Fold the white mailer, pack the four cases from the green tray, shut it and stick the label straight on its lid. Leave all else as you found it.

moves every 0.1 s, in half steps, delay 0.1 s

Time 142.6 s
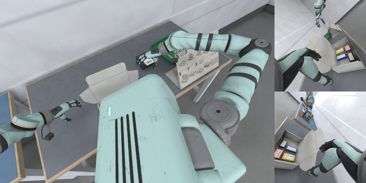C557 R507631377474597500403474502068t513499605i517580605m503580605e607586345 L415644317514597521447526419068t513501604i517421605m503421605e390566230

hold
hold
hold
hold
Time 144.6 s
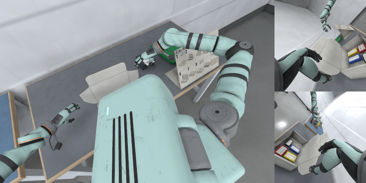C557 R502634379475597499406476474052t513507605i517571605m504571605e598592352 L415649316514583553456554428054t513494604i517428605m503428605e384590214

R484506504504478500500t500502500i500498500m500499500 L500514496529490498500t500498500i500501500m500501500
R481508506506476499500t500501500i500501500 L507512501528486501500
R477510508508472498500e454530521 L522508511524480507500m500499500
R477512508509466500500e446542523 L533500518514476513500e587740472
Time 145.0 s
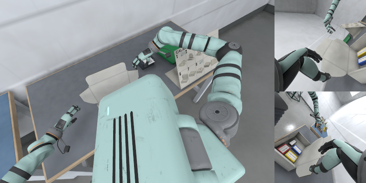C557 R498636381476597499413478457049t513508605i517570605m504570605e591595356 L416651317509571570462567436048t513491605i517430605m503429605e386611205

R475512509509464500500e440546520 L537486525491474521500e594708528
R475514509508464498500e435546518 L546476536475472525500e570648592
R475514512508466498500e430540514 L551472542469472527500e535584632
R475514512509466500500e428528511 L552472544468472525500e511538654
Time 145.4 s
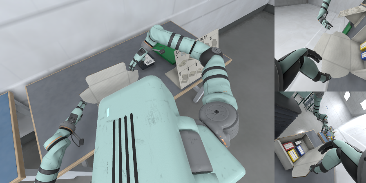C557 R492640383477597498428482433050t513508605i517570605m504570605e579605361 L424649323485576563465555424050t513492604i517430605m503429605e402653210

R473514508509464500500e426522507 L553472541468474525500e507508668
R472512507511464499500e421516503 L548472537466480526500e512488665
R474510507511464499500e417514498 L537474537468494525500e510468641
R480508505508470498500e426510495 L522480536471512518500e497458598
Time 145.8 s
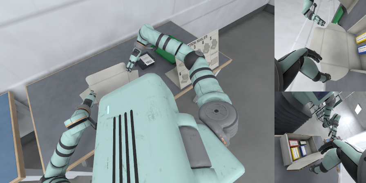C557 R486643386478597498449486415050t513508605i517570605m504570605e563610362 L434644332461583539471529409050t513492604i517430605m503429605e406657244

R488504500 L502490529475530509500e481458543
R496498497503496498500 L486494519482542501500e470464503
L478496514486546496500
L478498514488546495500
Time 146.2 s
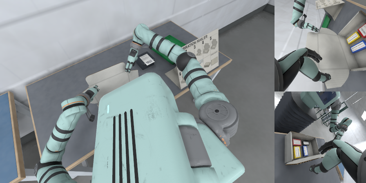C557 R484645387479598498458489410050t513508605i517570605m504570605e554611362 L434643338465587534448512415050t513492604i517430605m503429605e403648256

R501496497 L478498517490546494500
L476500518490546494500
L478498517488546495500e495478519
L478498517488546495500
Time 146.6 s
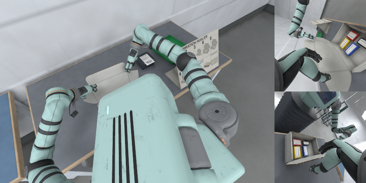C557 R484645387479598498458490410050t513508605i517570605m504570605e553611362 L429643343480591536422507438050t513492604i517430605m503429605e398643256

L480498518488546495500
L480498518488546495500
L480498518488546495500
L480498518488546495500
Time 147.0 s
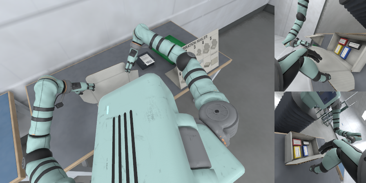C557 R484644387479598498458490410050t513508605i517570605m504570605e554611362 L425644347496595531405506469050t513492604i517430605m503429605e397636263

L480498518488544495500
L480498518488544495500
L480500518489546497500
L484498516490538499500
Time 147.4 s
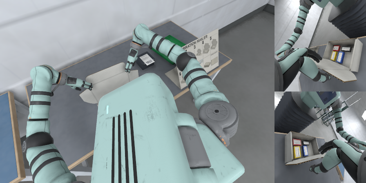C557 R484645387479598499458490410050t513508605i517570605m504570605e554611362 L421644351510597521401510503050t513492604i517430605m503429605e400626275

L492496507496518500500
L499496498498504501500
hold
hold
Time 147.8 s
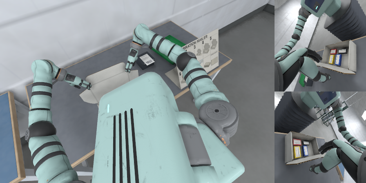C557 R484645387479598498458490410050t513508605i517570605m504570605e554611362 L419644353513598516402511516050t513492604i517430605m503429605e404619283

hold
R503522496 L503522496
R504546495 L504546495
R504554495498502501500 L504554495
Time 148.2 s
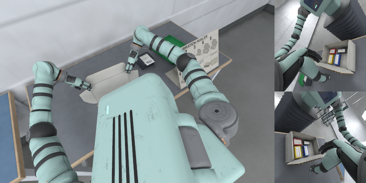C557 R484648387479598498458490410050t513508605i517570605m504570605e554613362 L419648352513598516402511515050t513492604i517430605m503429605e405620282

R503548494 L504548495
R503528494 L503528496
R502506495500504500500 L503506496500498500500
R500496496497520499500 L505496497498480497500
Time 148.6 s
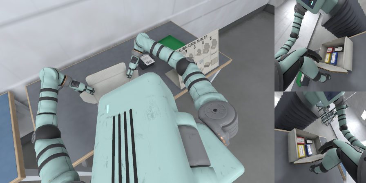C557 R485657386479598498457489411050t513508605i517570605m504570605e555619360 L420657352513598516402511515050t513492604i517430605m503429605e406626282

R499494494493538499500t500502500i500497500m500497500 L507494496494460494500t500497500i500503500m500503500
R499492489493544499500t500504500i500495500m500495500 L507492496494456494500t500495500i500505500m500505500
R500492488493544499500t500504500m500495500 L508492493497458495500t500495500i500505500
R502494487496542500500t500504500i500495500m500495500 L509494491500458496500t500495500i500505500m500505500e489538460
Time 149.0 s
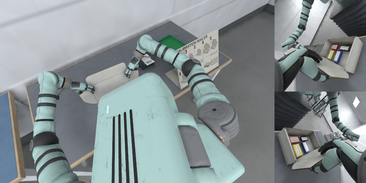C557 R484656385480598499434486426045t513510605i517567605m504567605e562621360 L421656352512598516402514488045t513489604i517433605m504432605e403630276

R504496486497540502500t500504500i500495500m500495500 L509496488501460497500i500505500m500505500
R505496484497540504500t501504500i500495500m500495500 L511496487501460497500t501496500i500505500m500505500
R503496485499540503500t501504500i500495500m499494500 L512496489503460496500t502496500i500505500m499505500
R500496484499538503500t502504500i500495500m499494499 L513496490503462496500t502496500i500505500m499506500
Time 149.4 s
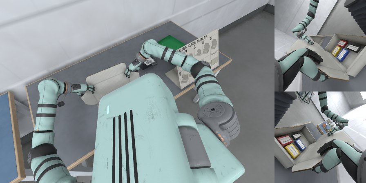C557 R485656382479598503415483450039t511511605i517562605m504564606e573623359 L423656350509598519410516458039t511488604i517439605m504435606e400637266

R500496484500536504500t502505500i500495500m499494499 L514496492503462496500t502495500i500505500m499506499
R498498485500536504500i500495500m500494499 L512498493503464498500i500505500m500506499
R498498485500534504500t502505500i500495500m500495500 L512498493504468500500i500505500m500506499
R499498487503530505500t502506500i500495500m500495500 L512498493506470499500t502500500i500505500
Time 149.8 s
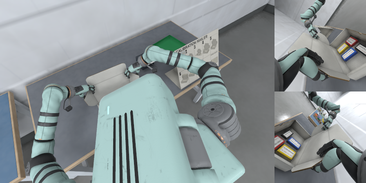C557 R484656380479597509405481475031t511513605i517556605m504558605e582623357 L425656349504597523425518436031t511486604i517444605m504440605e399642259

R497498486503528505500t502502500i500495500m500495500e519492496 L513498495505472497500i500505500m499505500
R498500488502524503500t502500500i500495500m500495500 L511500496503476498500i500505500m499504500
R498500488501518502500i500494500m500495500 L509500495502482499500i500505500m499504500
R498498488501512502500i500494500m500495500 L509500495503488501500i500505500m500504500
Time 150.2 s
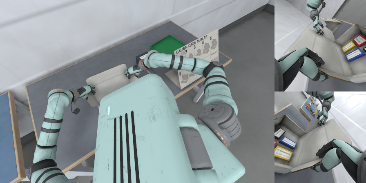C557 R484656378478596515402479494025t511514605i517550606m504552605e586621356 L428655348500596527439521424027t510488604i517450605m504446605e399646254

R498498488t502501500i500494500m500495500 L509502495501494502500i500505500m500504500
R499500489503500498500i500494500m500495500 L508502493501498502500i500506500m500504500
R501500490505496497500m500495500 L508502493500504504500m500504500
R501500490507490496500m500495500 L508500493499510507500m500504500
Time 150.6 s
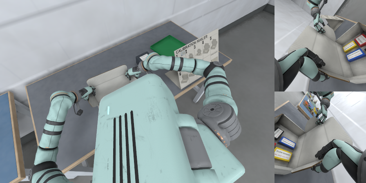C557 R484656376479596518402479496021t510512605i517544606m504546606e587622355 L429656347498596528442521422023t510489604i517456606m504451605e400647253

R501500490507482496500t503510499i500496498m500499499 L508500493500516509500m500504500e503500505
R501500490509476495500t503517498i500494498m500498498 L507500492501524511500m500504500e502498508
R501500490509474492500t503521496i499492496m500498497 L507500492500528512500m500504500
R498500488509476491500 L510500494497524511500t502490499i500505498m500500499
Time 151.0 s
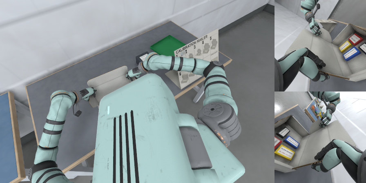C557 R484657374479596520403483481009t511518604i517535603m504543604e587621356 L430657346495596529430517431019t511489604i517458605m504456605e400647253

R495498487506482490500t502517496i499494497m500494499 L512500498494518510500t503483498i499509497m500501499
R495496491501490493500t502514497 Lt503478496i499511495m500502498
R497496495
Rt503515496i499493496m500495498 L503496498t502484497i499506497m500505499
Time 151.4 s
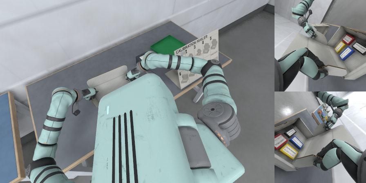C557 R483657373482596521405489471000t511524604i517534602m504539604e584620357 L431657345492596527422511438003t512479604i516468601m504458604e399644256

Lt502485497
Lt502484496m500504499
Lm500503500
Lm500503499
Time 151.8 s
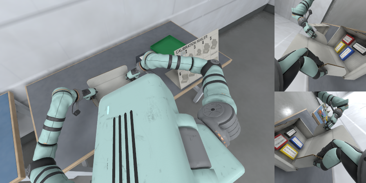C557 R483657373482596521405489471000t511524604i517534602m503539604e584620357 L431657345492596527422511438000t512477604i517468602m504461603e399644256

R502500495503500501500t503519494i499491495m501495498 L505498497t503482494i498507496m500504498
R505508476514502508500t504526490i498486492m501492496 L518506483513500507500t504474490i497511493m501506496
R511516457524502514500t505527489i498486491 L531514469526498513500t504473489i497512492
R516522450529502516500t505528489m500492496 L533520461531498515500t504472489i497513491m501507497
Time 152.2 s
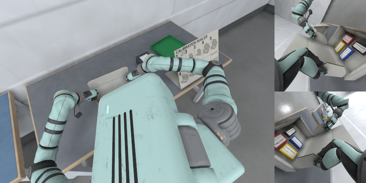C557 R484658370479594528405487471000t511525604i517533602m504537604e586621356 L434658343489594533422512439000t512476604i517467602m503463603e399646254

R517528452530502517500 L530526460531498515500i497514491
R519532455530500517500 L528530459531500515500e545564429
R519536457530500517500 L524536461531500515500i497515490
R520542461530500517500 L521540463531500515500
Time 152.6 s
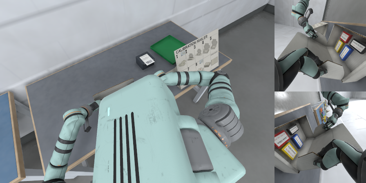C557 R487664360468582548407482468000t512525604i517534602m504536604e594631349 L439664335479582554421518442000t512475604i517466602m505464603e406659239

R520544466529500516500 L516544463530500517500
R520546470531498515500 L511546466530502517500
R520548475533498514500 L508546470529504518500
R519550480533496509500 L506548474526504522500
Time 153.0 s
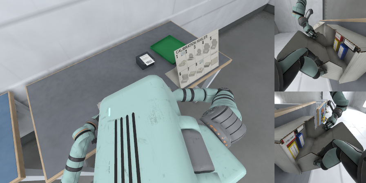C557 R491673354459564565410479463000t511525604i517534602m504537604e602646334 L442673328470564571418520447000t512475604i517467602m505464603e417668221

R516546484531494506500t504521493i498488493m500494496 L503544477523506524500t503479494i498512493m499504498
R510530490520496503500t502507498i499496498m500498499 L501526486513504516500t501493498i499504498m500502499
R505512497t500499500i500499500m500499500 L499510494t500501500i500501500m500500499
Rt500498500i501500500m500500499 L499502498t500503500i499500500m500500499
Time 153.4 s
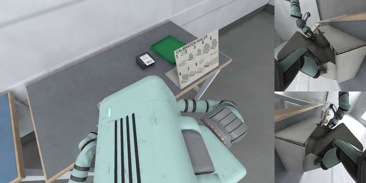C557 R494680351454550574412483456000t511525604i517536603m504538604e606655321 L443680325465550579414516452000t512475604i518465603m505462604e422669210

Rt500497500i500501500m500501499 L499498498500500500500t500503500i499499500m500499499
Rt500497500i500501500m500502499 Lt500503500m500498500
Rt501495500i500506501m501508501 Lt501505500i501492501m501492501
Rt501496500i501517501m500513500 L499498498t501502500i501482500m500487501
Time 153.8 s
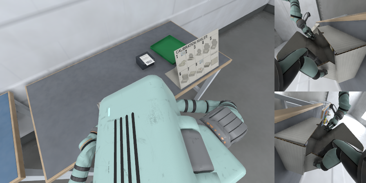C557 R494680351454550573412483456003t511522604i517536603m504540604e606655321 L443680325465550579414516452004t511478604i517464603m506460604e422669209

Rt502500501i501520501m500511501 L499498498t501499501i500480500
Rt501503500i500515500 Lt501496501i500487501m498493501
Rt501505500i500507500m499503501 Lt500495501i500496502m498497501
Rt501505500i500500501 Lt500496500
